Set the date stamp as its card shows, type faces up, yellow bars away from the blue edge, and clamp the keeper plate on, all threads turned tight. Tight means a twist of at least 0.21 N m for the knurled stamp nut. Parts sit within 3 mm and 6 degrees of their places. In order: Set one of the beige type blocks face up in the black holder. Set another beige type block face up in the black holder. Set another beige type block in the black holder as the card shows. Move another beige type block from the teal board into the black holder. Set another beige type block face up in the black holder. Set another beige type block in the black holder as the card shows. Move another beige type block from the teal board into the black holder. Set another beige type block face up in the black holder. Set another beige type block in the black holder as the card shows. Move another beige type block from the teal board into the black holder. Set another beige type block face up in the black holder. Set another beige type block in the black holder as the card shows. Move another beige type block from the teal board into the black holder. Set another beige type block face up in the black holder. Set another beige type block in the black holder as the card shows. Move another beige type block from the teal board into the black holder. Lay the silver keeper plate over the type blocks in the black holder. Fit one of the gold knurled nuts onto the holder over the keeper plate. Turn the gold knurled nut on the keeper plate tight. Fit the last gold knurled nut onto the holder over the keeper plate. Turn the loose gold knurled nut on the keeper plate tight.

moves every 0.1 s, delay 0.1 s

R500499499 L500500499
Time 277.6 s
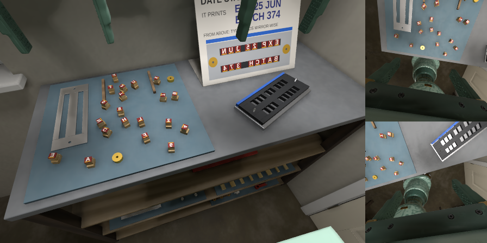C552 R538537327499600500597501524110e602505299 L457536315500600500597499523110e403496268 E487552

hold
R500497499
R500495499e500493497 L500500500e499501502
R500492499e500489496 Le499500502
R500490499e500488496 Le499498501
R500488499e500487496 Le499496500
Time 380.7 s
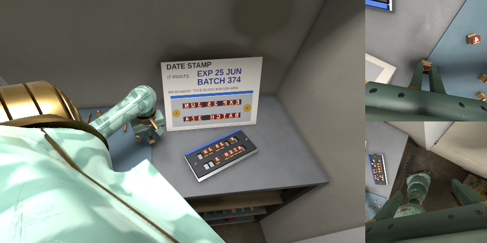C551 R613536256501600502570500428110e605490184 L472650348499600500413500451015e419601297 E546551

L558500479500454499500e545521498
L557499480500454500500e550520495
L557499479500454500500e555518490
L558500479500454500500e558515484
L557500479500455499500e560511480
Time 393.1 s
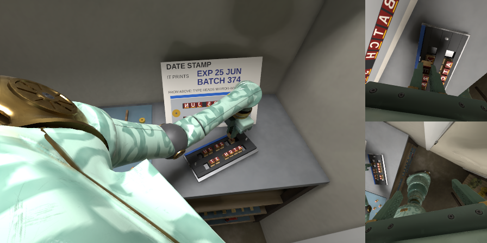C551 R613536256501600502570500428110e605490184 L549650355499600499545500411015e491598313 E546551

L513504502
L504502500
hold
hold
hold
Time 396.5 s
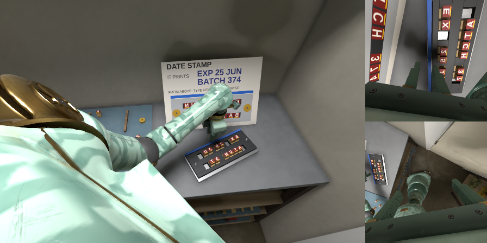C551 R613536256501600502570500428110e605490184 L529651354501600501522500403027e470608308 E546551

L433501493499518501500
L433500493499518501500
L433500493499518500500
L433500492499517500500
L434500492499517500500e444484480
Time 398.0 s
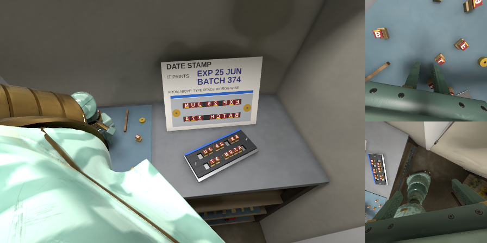C551 R613536256501600502570500428110e605490184 L422651343501600500432500427027e400590274 E546551

L441501493500516500500e493490488
L449502494500514500500
L462504496500510501500
L474504497500507501500
L487503498
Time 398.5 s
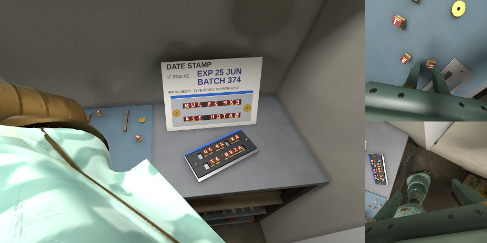C551 R613536256501600502570500428110e605490184 L393652340501600500415501447027e396585268 E546551

L496501499
hold
hold
hold
hold
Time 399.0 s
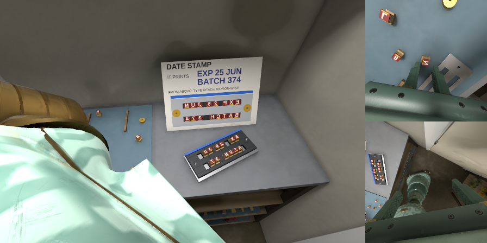C551 R613536256501600502570500428110e605490184 L390653339500600500413500450027e396584268 E546551

L501500501
hold
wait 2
L501509499500501500500
L502518499
L502521500
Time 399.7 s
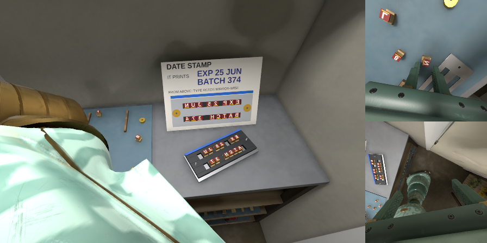C551 R613536256501600502570500428110e605490184 L390653339500600500413500450027e396585268 E546551

L501517500
L500511500
L500505499500500500473
hold
L500500500
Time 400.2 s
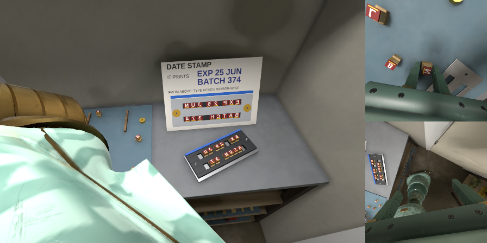C551 R613536256501600502570500428110e605490184 L391662339500600500413500451027e399588269 E546551

hold
hold
hold
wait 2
L500498500e502502499
L500486500e497497497
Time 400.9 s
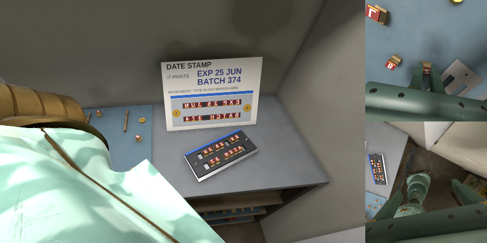C551 R613536256501600502570500428110e605490184 L391662339500600500413500451015e399588270 E546551

L504474500500501500500e492490495
L522471499500508500500e491488494
L544476499500516500500e495492496
L560486498499522499500e499499502
L566494498499524499500
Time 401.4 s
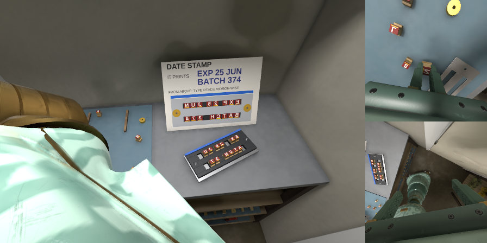C551 R613536256501600502570500428110e605490184 L400651339499600501408499461015e396585267 E546551

L568499498499524499500
L568500499500524499500
L569500498500525499500e509511525
L569500498500525499500e513514530
L569500499500525499500e516514536
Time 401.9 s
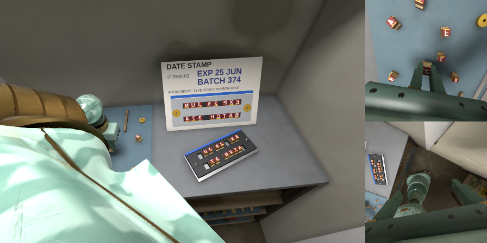C551 R613536256502600502570500428110e605490184 L435649338499600500400499504015e398588276 E546551

L569500499499525499500e520514541
L568500499499525499500e526515542
L568499498500525499500e533517540
L569499498500525499500e541519537
L569500498500524499500e548519533
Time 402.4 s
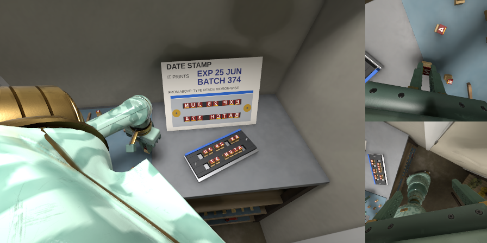C551 R613536256502600502570500428110e605490184 L470649337499600500412499547015e411596296 E546551

L568500499500524499500e554519527
L568500499500525499500e557517522
L563500498500523499500e556513516
L555501498500520499500e550509510
L542504498500515499500
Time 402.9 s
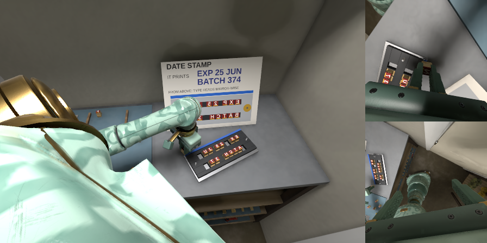C551 R613536256502600502570500428110e605490184 L505650337499600500440500580015e438605310 E546551

L528505499500510499500
L514503500500505499500
hold
hold
hold
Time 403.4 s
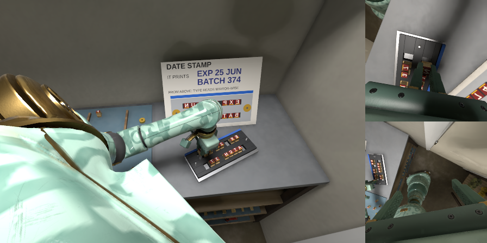C551 R613536256501600502570500428110e605490184 L518651336500600500453500589015e450607311 E546551

hold
hold
L500507500
L500514500
L500515500
L500511500
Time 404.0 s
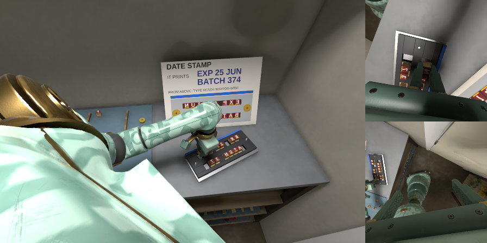C551 R613536256501600502570500428110e605490184 L518654336500600500453500588015e450607311 E546551

L500509500
L500509500
hold
L500502500
hold
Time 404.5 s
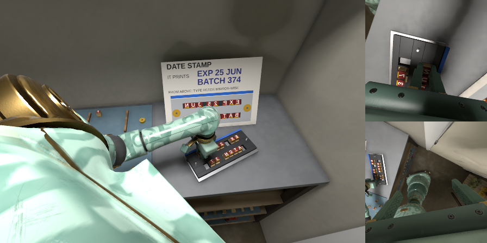C551 R613536256501600502570500428110e605490184 L518659337500600500453500588015e450607310 E546551

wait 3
L500499500
hold
hold
L500499500500500500512
hold
hold
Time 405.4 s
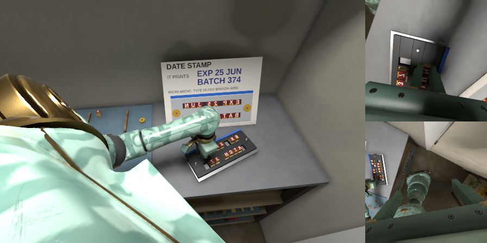C551 R613536256501600502570500428110e605490184 L518659336500600500453500588027e450607310 E546551

hold
L499493500500499500500
L498481499500497500500e499500500
L492477498500488500500e495501498
L483484496500472500500e487502492
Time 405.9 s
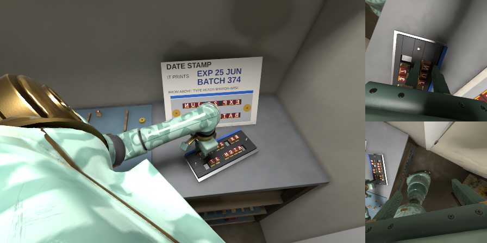C551 R613536256501600502570500428110e605490184 L517654336501600500450500587027e450607310 E546551

L475492495500461500500e481503487
L472496494500456501500e479503484
L472498493500456501500e480503482
L473499493500455501500e481503480
L473499493500456500500e482503479
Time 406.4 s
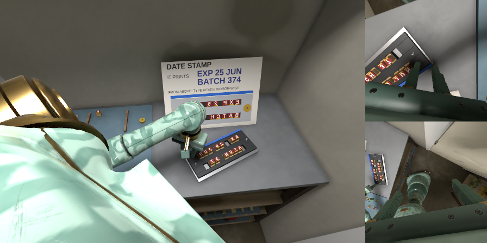C551 R613536256501600502570500428110e605490184 L504651333500600500405500532027e441609303 E546551

L473499493500456500500e483503478
L473500493500456501500e485502476
L473500494500455501500e488502475
L473500494500456501500e489502473
L473500493500456500500e491502471
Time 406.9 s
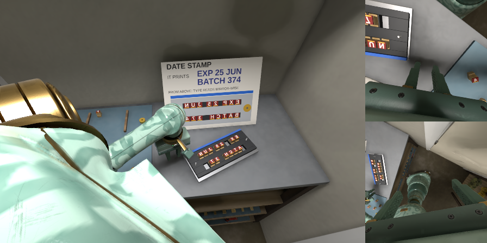C551 R613536256501600502570500428110e605490184 L490650330501600500412501453027e432610291 E546551

L473500494500456501500e493501470
L473500494500456501500e496501470
L473500494500456501500e498501469
L473500493500456500500e501501469
L473500493500456501500e504500469
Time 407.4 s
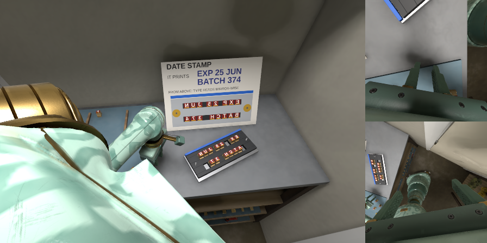C551 R613536256501600502570500428110e605490184 L476650327500600500473500404027e428610275 E546551

L473500493500456501500e507500470
L473501494500456501500e510500472
L473502494500456500500e512500473
L474502494500458501500
L477502494500462501500
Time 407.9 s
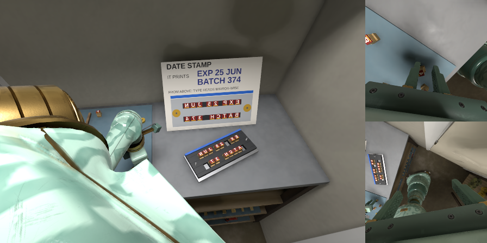C551 R613536256501600502570500428110e605490184 L461651323501600500551500414027e432610259 E546551

L481503495500469501500
L486504497500477501500
L491503498500486500500
hold
hold
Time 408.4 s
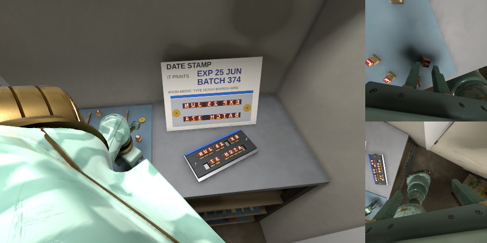C551 R613536256501600502570500428110e605490184 L454653321500600500583499445027e437610252 E546551

hold
L500509499
L499517498
L499519498
L500517499
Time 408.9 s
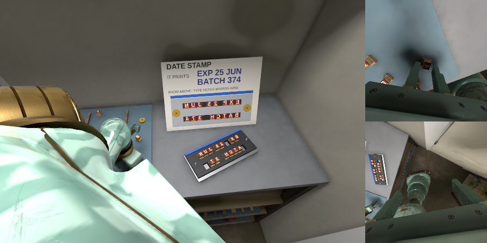C551 R613536256501600502570500428110e605490184 L453656321500600500583500444027e436609251 E546551

L500511500
L500505500500501500473
hold
hold
L500500500
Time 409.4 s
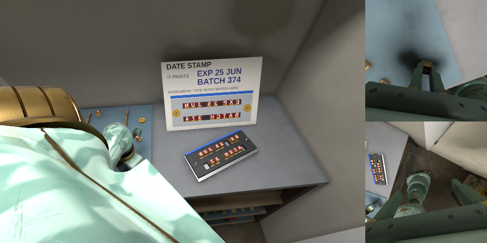C551 R613536256501600502570500428110e605490184 L453661321500600500583500444015e435609251 E546551

L500498500
L500486500
L502473500500502500500
L511473501500516500500
L521480502500532500500e496503514
L527487502500541500500
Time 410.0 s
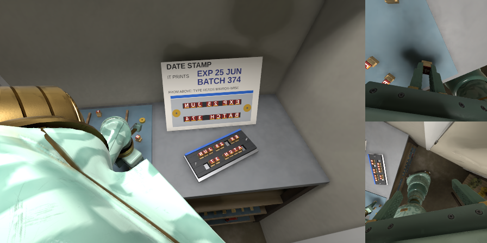C551 R613536256501600502570500428110e605490184 L455653321500600500577500436015e435609252 E546551

L530493502500544500500
L530497502500545500500
L530499502499545499500e492501527
L529499502499544499500e495502527
L530499502500544499500e497501529
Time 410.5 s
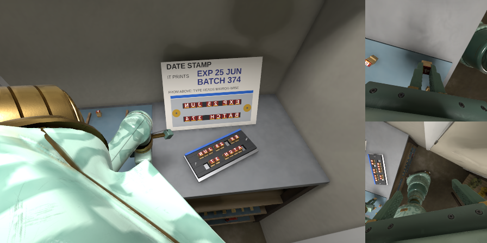C551 R613536256501600502570500428110e605490184 L469649322499600500517501401015e430610264 E546551

L530499502500544500500e498501531
L530499501499544499500e502501532
L530500502499544499500e504501531
L530500502500545499500e507500531
L529499502500545499500e510499530
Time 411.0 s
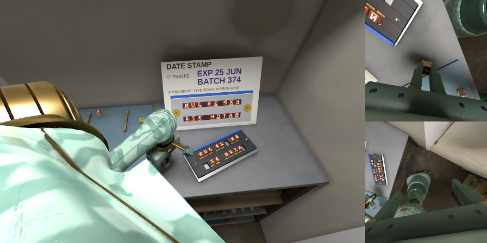C551 R613536256501600502570500428110e605490184 L487649323500600500433500426015e431611280 E546551

L530499501500545499500e513499528
L530500502500544499500e516499527
L530500502500544500500e518499525
L529499502499544500500e520499523
L530499502499545499500e521498521
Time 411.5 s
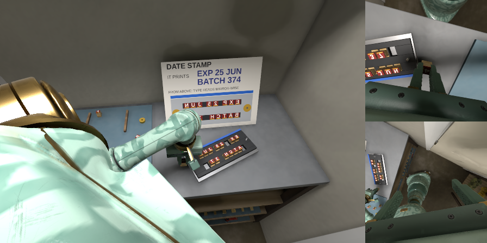C551 R613536256501600502570500428110e605490184 L502649324499600500400499498015e438611295 E546551

L530500502500545499500e521498519
L530501501500544499500e522498517
L527501501500541499500e521497515
L524502501500536499500e519497512
L518503501500527499500e515498508
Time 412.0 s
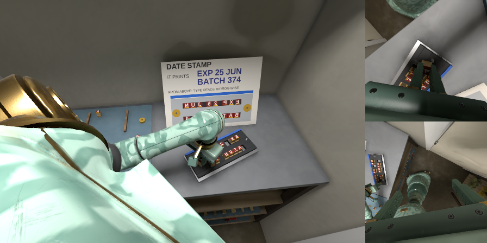C551 R613536256501600502570500428110e605490184 L518650325499600500429499571015e450609305 E546551

L512503501500519500500e510499505
L506502500500510500500
hold
hold
hold
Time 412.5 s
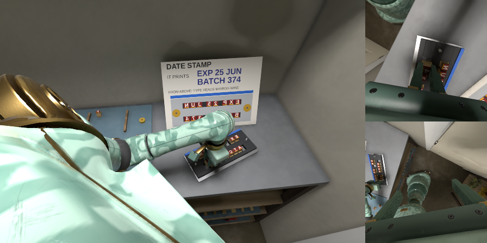C551 R613536256501600502570500428110e605490184 L524651325500600500454500589015e454609308 E546551

hold
hold
L500507500
L499513500
L499514500
L499512500
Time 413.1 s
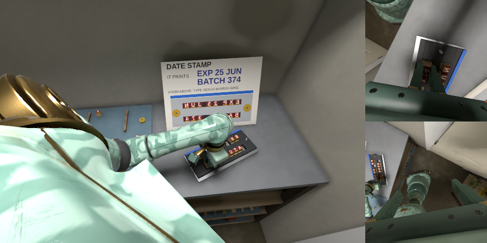C551 R613536256501600502570500428110e605490184 L523655326499600500453499588015e454609307 E546551

L499510500
L500509500
L500505500
hold
hold
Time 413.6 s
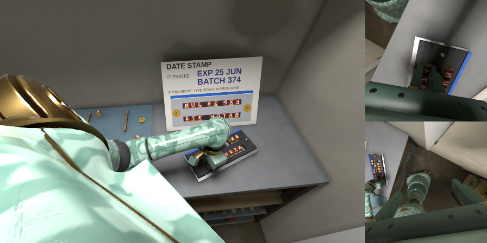C551 R613536256501600502570500428110e605490184 L523659326500600500453500588015e454609307 E546551

L500500500500501500512
hold
L500500500500500500500
hold
L499492500
L498478500500499500500e501499501
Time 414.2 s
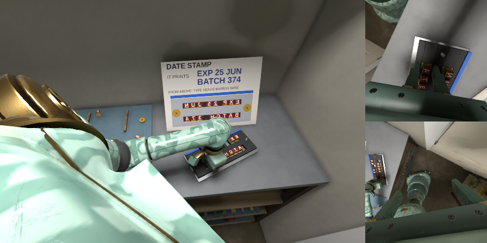C551 R613536256501600502570500428110e605490184 L523659326500600500454500589027e454609307 E546551

L487472507500491500500e492498502
L467475518500478500500e475495504
L449483528500467500500e460491505
L441491532500462500500e454489502
L440496533500460501500e455488498
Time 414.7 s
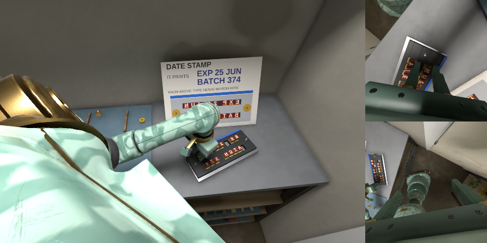C551 R613536256501600502570501428110e605490184 L511648332500600500431500573027e444607308 E546551

L440499533500460501500e459487495
L440500533500460501500e463487492
L440500533500461501500e468488491
L440500533501461501500e473489491
L440500533501460501500e477491492
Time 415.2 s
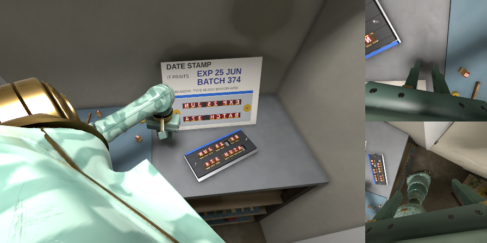C551 R613536256501600502570501428110e605490184 L480647350500600500400500509027e423601305 E546551

L440500533501461501500e483492494
L441500532500461501500e487492497
L441500532500461501500e491493501
L440501533500460501500e494493505
L440500533501460501500e497493509
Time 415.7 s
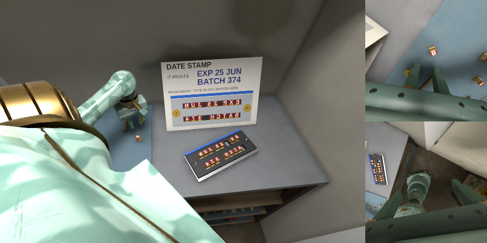C551 R613536256501600502570500428110e605490184 L449647367500600499419500441027e415596303 E546551

L441500533501461501500e499491514
L441501532501461501500e501489520
L440501533501461501500e503485526
L444503531500463501500e505482530
L449505529500466501500
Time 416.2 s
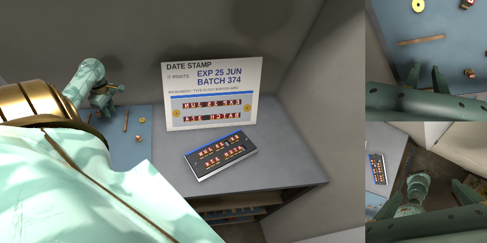C551 R613536256501600502570500428110e605490184 L417648384501600500479500402027e414591312 E546551

L460509523501473501500
L473512515501482501500
L485511507501490502500
L494506503
L498502501500500501500
